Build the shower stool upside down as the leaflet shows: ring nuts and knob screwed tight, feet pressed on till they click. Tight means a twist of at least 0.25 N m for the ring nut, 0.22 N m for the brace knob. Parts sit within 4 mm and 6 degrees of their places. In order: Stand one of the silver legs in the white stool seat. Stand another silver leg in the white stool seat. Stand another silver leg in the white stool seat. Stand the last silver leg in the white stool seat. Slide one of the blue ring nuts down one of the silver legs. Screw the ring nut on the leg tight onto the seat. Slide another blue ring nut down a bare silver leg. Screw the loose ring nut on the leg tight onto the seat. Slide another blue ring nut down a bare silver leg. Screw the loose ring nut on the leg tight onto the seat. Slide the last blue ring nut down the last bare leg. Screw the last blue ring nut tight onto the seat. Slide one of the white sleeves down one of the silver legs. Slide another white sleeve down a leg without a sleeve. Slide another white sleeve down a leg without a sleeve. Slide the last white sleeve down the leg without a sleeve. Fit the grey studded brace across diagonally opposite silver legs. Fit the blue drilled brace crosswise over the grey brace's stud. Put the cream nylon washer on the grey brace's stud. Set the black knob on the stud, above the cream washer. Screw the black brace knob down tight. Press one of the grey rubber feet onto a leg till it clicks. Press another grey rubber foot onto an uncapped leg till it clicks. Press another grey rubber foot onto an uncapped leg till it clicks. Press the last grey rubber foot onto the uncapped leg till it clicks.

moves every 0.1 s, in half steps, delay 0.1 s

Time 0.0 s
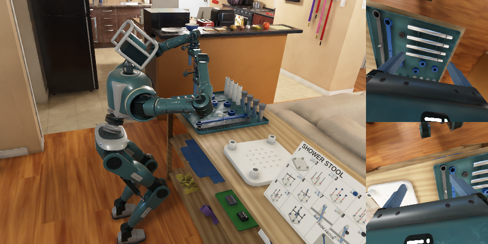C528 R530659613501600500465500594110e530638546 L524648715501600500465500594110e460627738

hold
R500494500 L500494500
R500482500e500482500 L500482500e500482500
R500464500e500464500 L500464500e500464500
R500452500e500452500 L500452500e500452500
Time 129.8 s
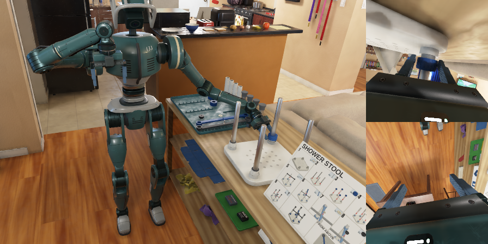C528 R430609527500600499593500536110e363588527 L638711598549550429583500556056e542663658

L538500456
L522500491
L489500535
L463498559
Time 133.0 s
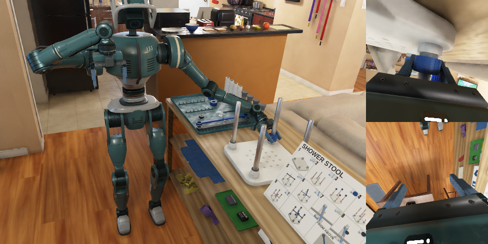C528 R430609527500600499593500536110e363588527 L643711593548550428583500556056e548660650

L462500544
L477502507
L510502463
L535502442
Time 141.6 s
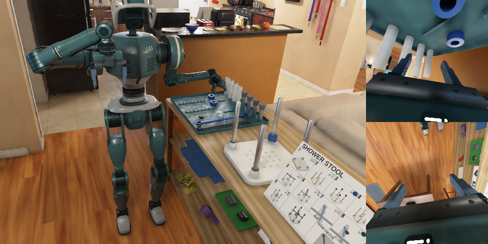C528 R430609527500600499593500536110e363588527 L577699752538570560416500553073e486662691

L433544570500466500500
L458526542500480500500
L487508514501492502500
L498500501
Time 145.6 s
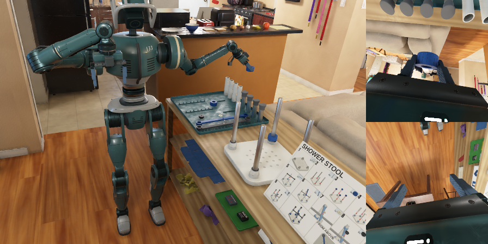C528 R430609527500600499593500536110e363588527 L623644709570571507490500600050e519643702

L521482384500540500500
L514492378498538501500
L508498379498536501500
L507498377500538500500
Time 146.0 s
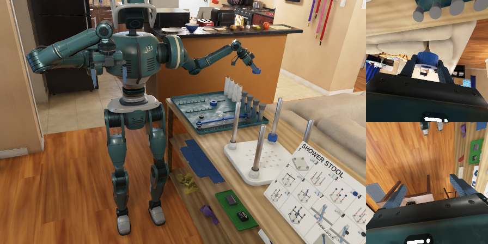C528 R430609527500600499593500536110e363588527 L626642687570571490514500599050e524643701

L506500376500538500500
L506500376498538501500
L504500377498536501500
L503500379500536500500e538486483
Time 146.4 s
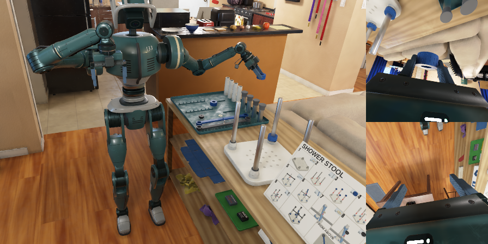C528 R430609527500600499593500536110e363588527 L628642661565571472540500592050e530643697

L497500380500538500500e538484483
L490500379498538501500e537486481
L478500379498540501500e535488480
L464500381500540500500
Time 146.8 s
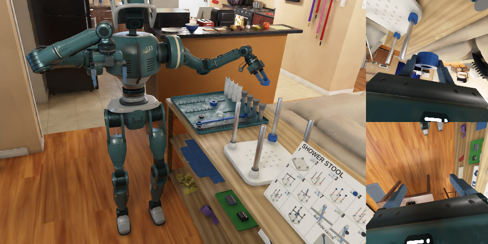C528 R430609527500600499593500536110e363588527 L627642636555571456563500578050e539640693

L448500390500540500500
L436500396498540501500
L423500402498540501500
L415500409500540500500
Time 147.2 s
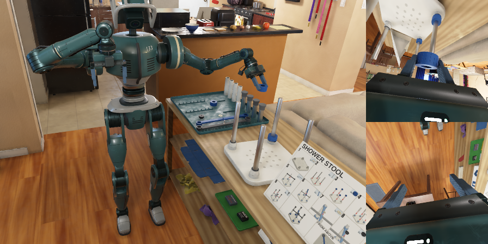C528 R430609527500600499593500536110e363588527 L613642611538571441584500554050e544638689

L411500418500538500500e511492495
L407500419498538501500e512490494
L406500422498536501500e517488489
L406500422500536500500
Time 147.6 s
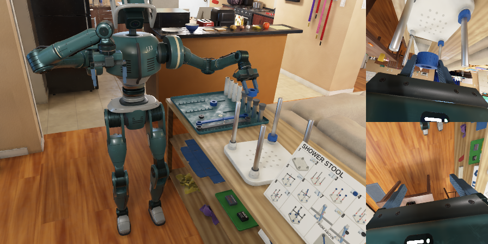C528 R430609527500600499593500536110e363588527 L595642593521571432595500530050e547637687

L404500421501538502500
L413500427501534502500
L447500458498522501500
L481500485
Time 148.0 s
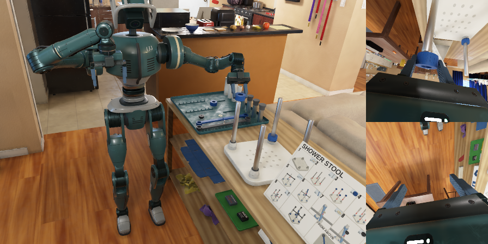C528 R430609527500600499593500536110e363588527 L579642580507571430600500509050e552633684

hold
hold
L506510499
L509520500
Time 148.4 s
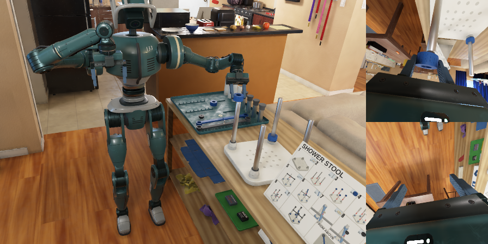C528 R430609527500600499593500536110e363588527 L578642579505571429600500507050e552633683

L507530501
L503536501
L500540500e489506510
L500536500
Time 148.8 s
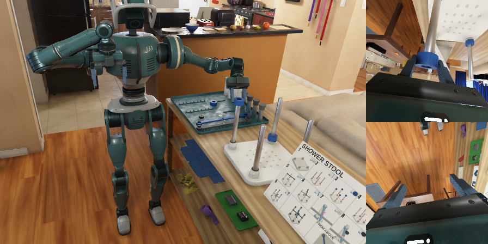C528 R430609527500600499593500536110e363588527 L579650579505570429600500507050e551635684

L501522502
hold
L500500500
hold
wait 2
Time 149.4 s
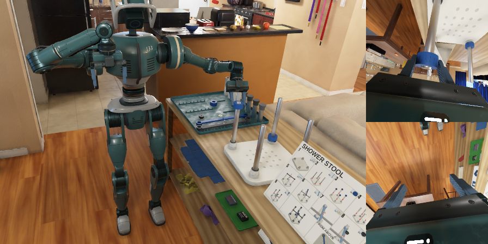C528 R430609527500600499593500536110e363588527 L579652579505571429600500507050e550635685

L500538500
L500578500
L498600501
L498598501
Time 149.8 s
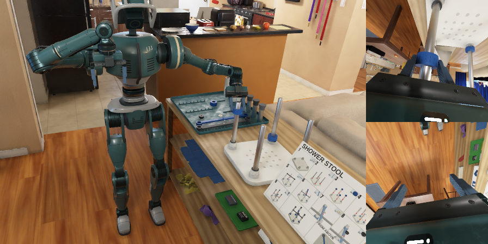C528 R430609527500600499593500536110e363588527 L579665579505571429600500507050e547639686

L499596503e484518504
L501598502
L501598502
L500596500
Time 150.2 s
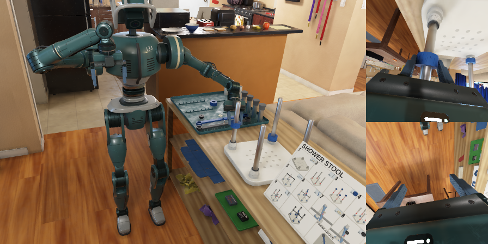C528 R430609527500600499593500536110e363588527 L579683579505571429600500507050e545642686

L498596501
L498590501
L498556501
hold
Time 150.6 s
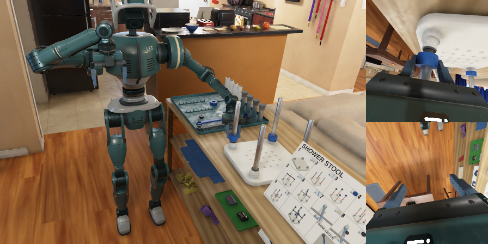C528 R430609527500600499593500536110e363588527 L579702579505571429600500507050e542648683

L501500502500500500500
hold
hold
L500504500
